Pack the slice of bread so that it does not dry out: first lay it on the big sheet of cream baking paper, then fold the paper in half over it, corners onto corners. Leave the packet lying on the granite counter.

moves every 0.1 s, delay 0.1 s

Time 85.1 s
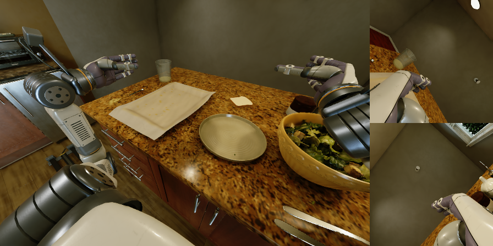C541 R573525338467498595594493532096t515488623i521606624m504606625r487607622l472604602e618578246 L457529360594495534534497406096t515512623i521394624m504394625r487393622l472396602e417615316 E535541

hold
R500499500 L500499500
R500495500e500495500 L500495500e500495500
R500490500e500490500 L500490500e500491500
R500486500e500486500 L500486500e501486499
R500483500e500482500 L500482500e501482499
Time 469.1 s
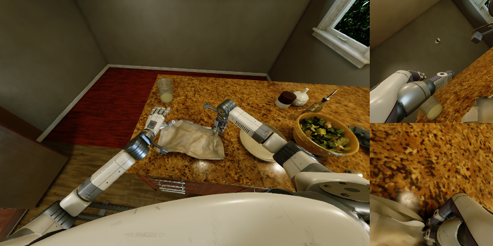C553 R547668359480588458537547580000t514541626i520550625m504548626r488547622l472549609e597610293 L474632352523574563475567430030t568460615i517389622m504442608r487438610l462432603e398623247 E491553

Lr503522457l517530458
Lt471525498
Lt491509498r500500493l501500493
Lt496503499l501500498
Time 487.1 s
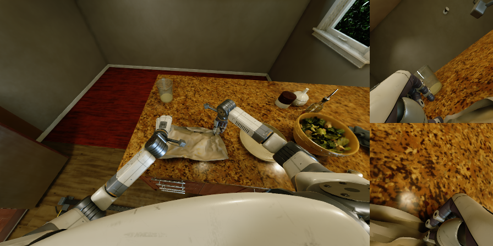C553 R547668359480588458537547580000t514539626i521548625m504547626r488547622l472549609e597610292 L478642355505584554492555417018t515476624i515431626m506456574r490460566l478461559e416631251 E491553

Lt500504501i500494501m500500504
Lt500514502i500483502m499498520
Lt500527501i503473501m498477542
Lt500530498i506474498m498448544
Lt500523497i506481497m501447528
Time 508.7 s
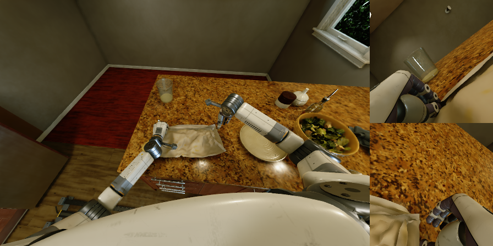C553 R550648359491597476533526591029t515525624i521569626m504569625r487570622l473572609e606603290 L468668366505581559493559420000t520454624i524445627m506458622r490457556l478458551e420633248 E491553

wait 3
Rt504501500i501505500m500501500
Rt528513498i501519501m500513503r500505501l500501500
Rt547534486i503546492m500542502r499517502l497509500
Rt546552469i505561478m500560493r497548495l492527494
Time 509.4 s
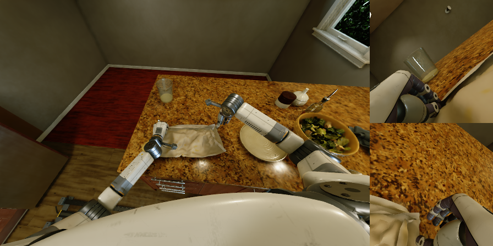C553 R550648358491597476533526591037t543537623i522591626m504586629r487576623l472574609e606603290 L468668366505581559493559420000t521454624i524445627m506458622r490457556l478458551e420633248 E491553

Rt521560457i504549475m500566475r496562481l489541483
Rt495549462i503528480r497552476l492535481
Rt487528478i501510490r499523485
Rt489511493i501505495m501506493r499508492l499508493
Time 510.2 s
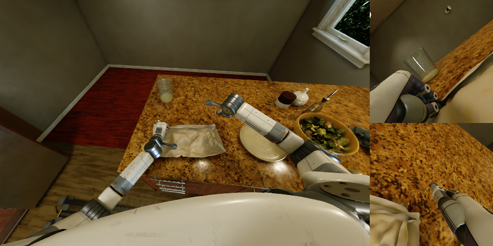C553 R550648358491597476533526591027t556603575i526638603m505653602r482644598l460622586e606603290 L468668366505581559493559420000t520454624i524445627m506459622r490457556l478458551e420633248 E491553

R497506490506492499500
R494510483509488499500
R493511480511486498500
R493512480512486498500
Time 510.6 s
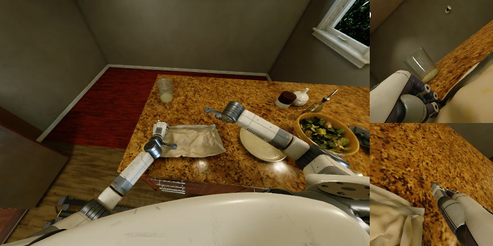C553 R548652353496599486519514597028t555604574i526641600m505653602r482645598l460623585e611603284 L468668366505581559493559420000t520454624i524445627m506458622r490457556l478458551e420633248 E491553

R494513480512485498500i500499500
R494512482511486499500
R495511483510487499500i501503496
R497508488507491499500
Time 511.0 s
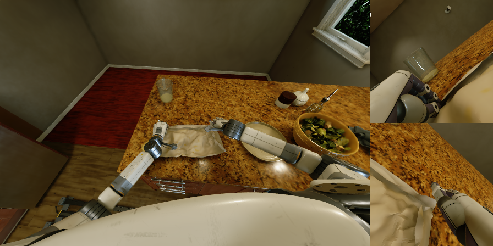C553 R545657345500600503499497600027t555604574i526638603m505653602r482645598l460623585e617602275 L468668366505581559493559420000t520454624i524445627m506459622r490457556l478458551e420633248 E491553

R498504494
hold
hold
Ri500503496
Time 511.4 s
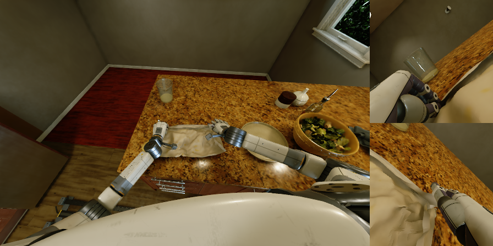C553 R545658344500600505495495600028t555604574i527640601m505653602r482645598l460623585e618602274 L468668366505581559493559420000t520454624i524445627m506459622r490457556l478458551e420633248 E491553

R500503500
R500508499
R501512499
R501513499
R502512498
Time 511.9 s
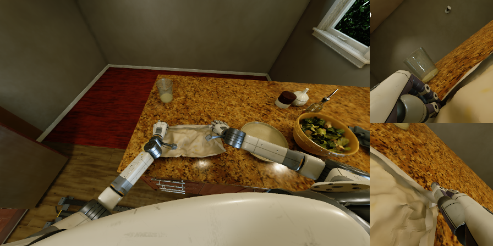C553 R545661343500600505495495600028t555604574i526641601m505653602r482645598l460623585e617603273 L468668366505581559493559420000t520454624i524445627m506459622r490457556l478458551e420633248 E491553

R503511498500499500500
R504510498
R504510498
R504510498
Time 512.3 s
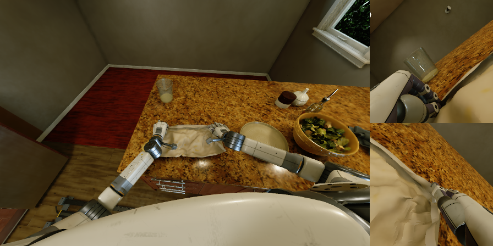C553 R546666342500600505494495600028t555604574i526641601m505653602r482645598l460623585e618603271 L468668366505581559493559420000t520454624i524445627m506459622r490457556l478458551e420633248 E491553

R504510498
R504509498500499500500
R504510498i500499500
R504510498i500503496
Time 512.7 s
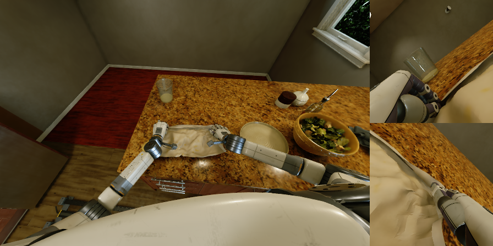C553 R548669341500600505494495600028t555604574i526641601m505653602r482645598l460623585e618603269 L468668366505581559493559420000t520454624i524445627m506459622r490457556l478458551e420633248 E491553

R503509498
R502509499
R501509499
R501509500i501503495
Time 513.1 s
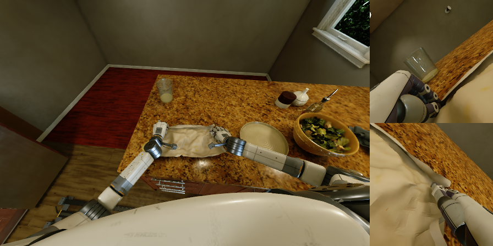C553 R549673340500600505494495600028t555604574i526641600m505653602r482645598l460623585e618604268 L468668366505581559493559420000t520454624i524445627m506459622r490457556l478458551e420633248 E491553

R501509500i501500499e500500501
R500508500i501500498
Ri500500499
Ri501504494
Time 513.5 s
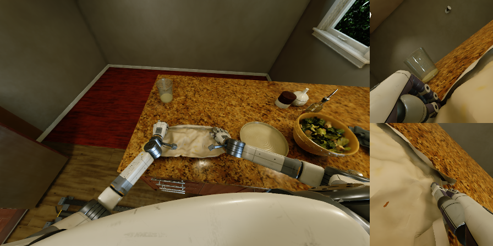C553 R550676340500600506493494600029t555604574i526641600m505655600r482645598l460623585e618604268 L468668366505581559493559420000t520454624i524445627m506459622r490457556l478458551e420633248 E491553

Ri501504494m499498502
Ri501504493m499498503
Ri500501496
Ri500500499m499497504
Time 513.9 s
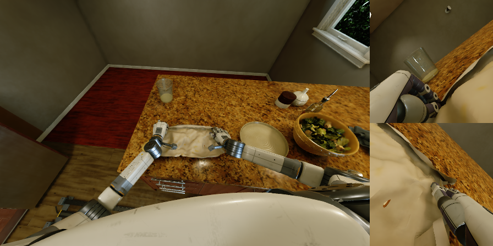C553 R550676340500600506493494600031t555604574i527644597m504656599r482645598l460623585e618604268 L468668366505581559493559420000t521454624i524445627m506458622r490457556l478458551e420633248 E491553

Ri500500499m500496505
Ri500501500m500495505
Rm500495505
R501499499m500495506
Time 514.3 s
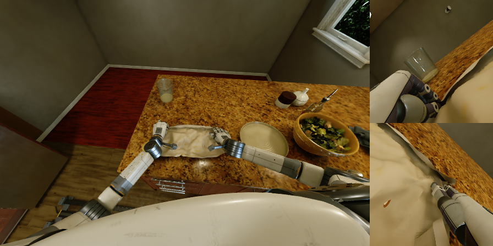C553 R550676340500600506493494600031t555604574i527644596m504655600r482645598l460623585e618605268 L468668366505581559493559420000t521454624i524445627m506458622r490457556l478458551e420633248 E491553

R501494497m500495506
R501490493
R501487489
R501485487m500502498
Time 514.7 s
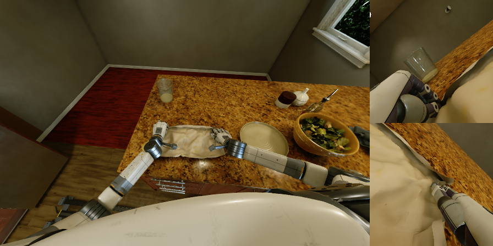C553 R550672337500600506494494600028t555604574i527644597m504650606r482645598l460623585e620602267 L468668366505581559493559420000t521454624i524445627m506459622r490457556l478458551e420633248 E491553

R501484486500500500500m500503496
R500482490501500500500
R499477496502501500500
R499476501503501500500
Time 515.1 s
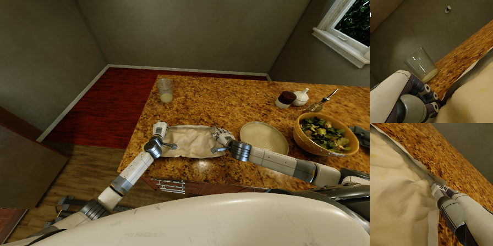C553 R550664333500600507494493600029t555604574i527644597m504653602r482645598l460623585e623598265 L468668366505581559493559420000t521454624i524445627m506459622r490457556l478458551e420633248 E491553

R499477504503501500500
R500483504
R500492502
R500498501
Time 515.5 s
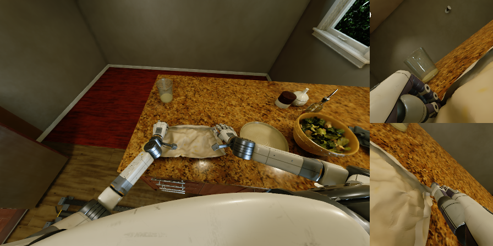C553 R550657334500600510495490599030t555604574i527644597m504653602r482645598l460623585e624596266 L468668366505581559493559420000t521454624i524445627m506459622r490457556l478458551e420633248 E491553

hold
hold
R497504511503500501500
R494508520505500501500
